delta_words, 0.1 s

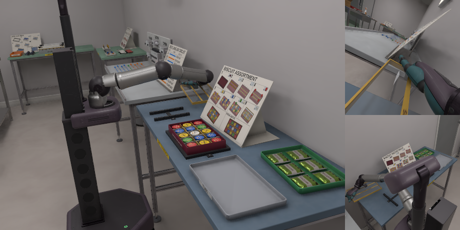R 72 596 2078, -32 90 30, -23 -38 90, 0, tips 64 96 79, 22 49 65, 5 48 61, -12 46 58, -30 52 78. Base. Camera 1460, -3 34 94, 100 7 0

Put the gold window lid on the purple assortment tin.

R right 1 up 6 tipnear 1t500499501i500501499m500501499r499500500l500499499 B500500500
